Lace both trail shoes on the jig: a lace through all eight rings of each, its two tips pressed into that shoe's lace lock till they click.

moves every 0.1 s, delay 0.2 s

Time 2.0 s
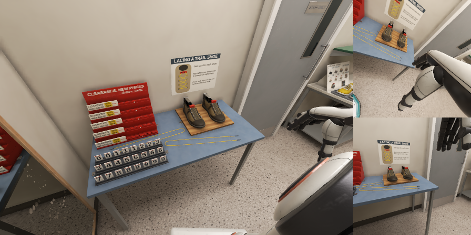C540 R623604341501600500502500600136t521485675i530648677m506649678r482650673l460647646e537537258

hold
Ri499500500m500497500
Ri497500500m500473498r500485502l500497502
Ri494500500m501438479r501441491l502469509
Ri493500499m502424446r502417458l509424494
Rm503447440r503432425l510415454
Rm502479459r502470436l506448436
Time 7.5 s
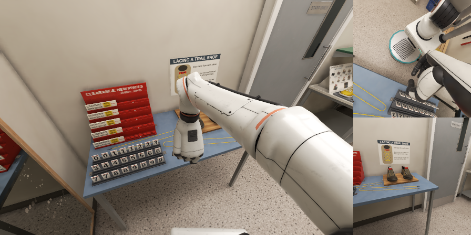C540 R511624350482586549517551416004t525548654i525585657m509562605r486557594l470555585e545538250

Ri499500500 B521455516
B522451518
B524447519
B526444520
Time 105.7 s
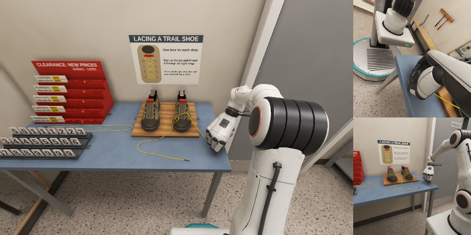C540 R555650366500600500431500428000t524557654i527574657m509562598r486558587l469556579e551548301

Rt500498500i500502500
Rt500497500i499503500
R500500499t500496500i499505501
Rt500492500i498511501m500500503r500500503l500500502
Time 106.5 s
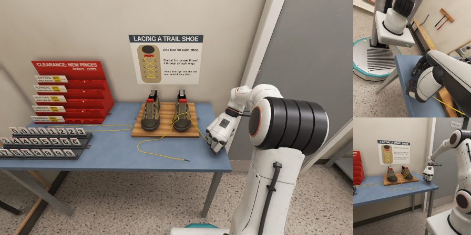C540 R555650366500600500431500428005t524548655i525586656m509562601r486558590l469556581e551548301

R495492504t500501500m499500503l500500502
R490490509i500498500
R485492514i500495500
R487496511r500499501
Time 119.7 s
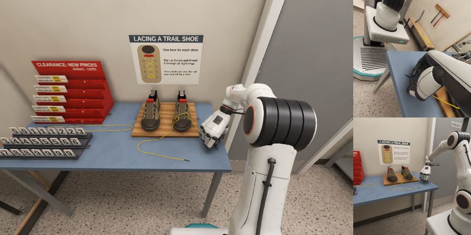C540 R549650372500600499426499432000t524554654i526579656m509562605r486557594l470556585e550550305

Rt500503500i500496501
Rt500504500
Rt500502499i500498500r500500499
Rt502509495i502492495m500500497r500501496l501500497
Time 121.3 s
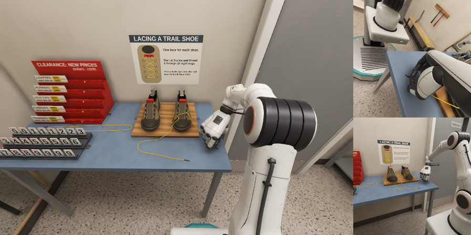C540 R549650372500600499426500432000t524557654i527575656m510562590r486559581l469559574e550550304

R502492498
R503485496
R503486496
hold
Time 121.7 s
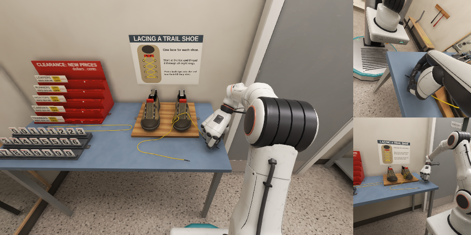C540 R550647371500600500427500432000t524557654i527575656m510564589r486560580l469560572e550549303

R501499498
R500500499500500500500
hold
hold
hold
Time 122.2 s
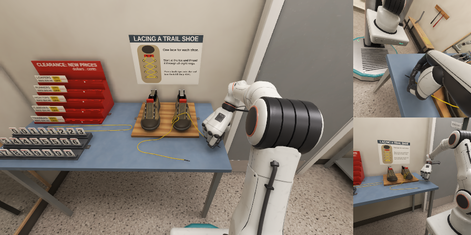C540 R550645371500600500426500432000t524557654i526575656m510564589r486560580l469560572e550549302

R511492488505500500500
R523484476510500500500
R532476466514500500500
R538474461516500499500
R540473460517500499500
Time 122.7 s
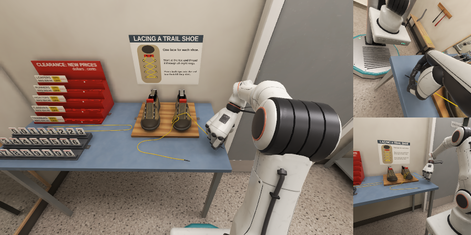C540 R557641365500600510427507432000t524557654i526575656m510564589r486560580l469560572e550542287

R537475462516500499500
R533478466513500499500
R526483474510499498500
R515489488506494496500
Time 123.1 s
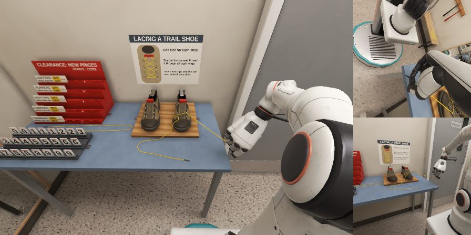C540 R574629350500593536427525437000t524557654i527575656m510564589r486560580l469560572e542537263

R504492499503488493500
R493494512501479488500
R486495521501469483500
R481495527501463479500
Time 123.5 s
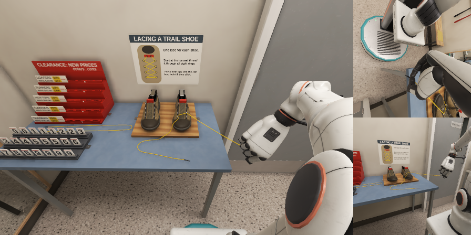C540 R579624346501589545438536430000t524557654i527575656m510564589r486560580l469560572e539537258

R480494529502460478500
R479494531501458479500
R480494530500459479500
R480494533499457479500
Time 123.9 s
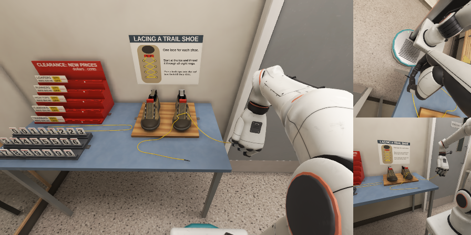C540 R571622359502588548499548412000t524557654i527575656m510564589r486560580l469560572e540537259

R480494533497458479500
R480494534495458479500
R480494534494458479500
R480495535494458479500
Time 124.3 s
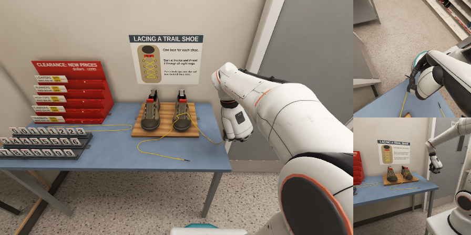C540 R561619373500590544566533433000t524557654i527575656m510564589r486560580l469560572e540537263

R480495535494458480500
R480494535495457481500
R481494534495457483500
R481494534495457484500
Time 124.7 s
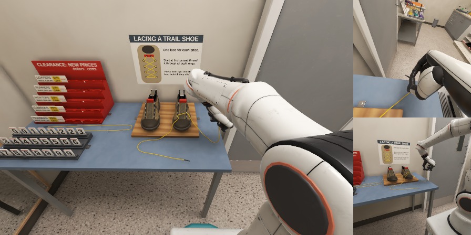C540 R552617388504594534599500488000t524557654i527575656m510564589r486560580l469560572e538537267

R481494536495455485500
R481494536495455487500
R482493535495457488500
R483492531496461489500
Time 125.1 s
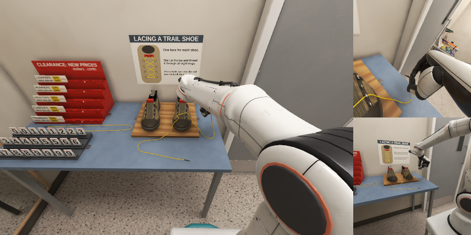C540 R543614404508596527582479553000t524557654i527575656m510564589r486560580l469560572e538537268

R484492525498468492500
R481493517500477495500
R478492509502484496500
R472491502503491498500
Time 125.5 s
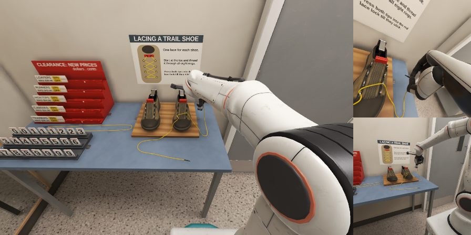C540 R534612417511597523538474589000t524557654i526575656m510564589r486560580l469560572e538538271

R467490497504497500500
R465492495505499500500
R468496494505499500500
R477506495504500500500
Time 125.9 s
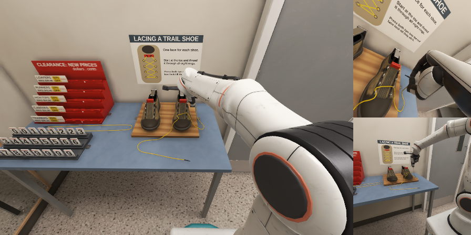C540 R520608418512595528526469592000t524557654i527575656m510564589r486560580l469560572e537538270

R489518496503500500500
R496531497502500500500
R500536498503500500500
R502529500503500500500
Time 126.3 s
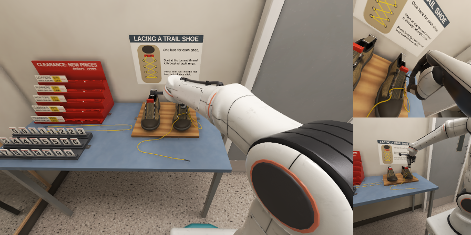C540 R511613416512593534525464590000t524557654i527575656m510564589r486560580l469560572e536538271

R501519502
R501506508501500500500
R502498513
R502496510
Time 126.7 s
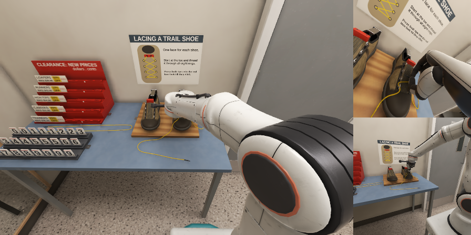C540 R511624417513592537525461589000t524557654i527575656m510564589r486560580l469560572e534539275

hold
R500498499
hold
hold
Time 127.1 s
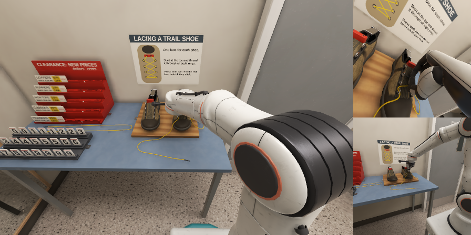C540 R511623421513592537525461589000t524557654i526575656m510564589r486560580l469560572e534539277

hold
R500499500
R499500501
R499500501
R499499500
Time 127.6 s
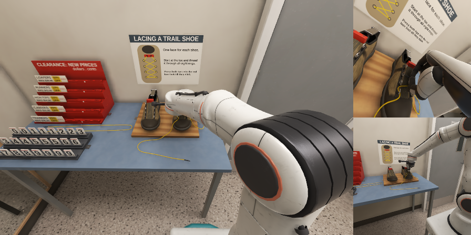C540 R511623421513592537525461589000t524557654i527575656m510564589r486560580l469560572e534539277

R497499500
R495500501
hold
R499499499
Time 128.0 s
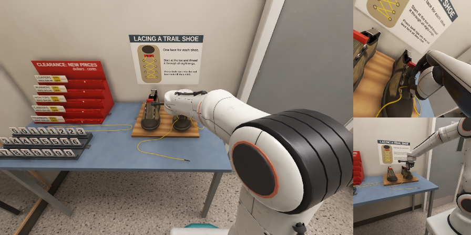C540 R509623422513592537525461589000t524557654i526575656m510564589r486560580l469560572e533539278

R501498499
hold
R500499499
R497499500
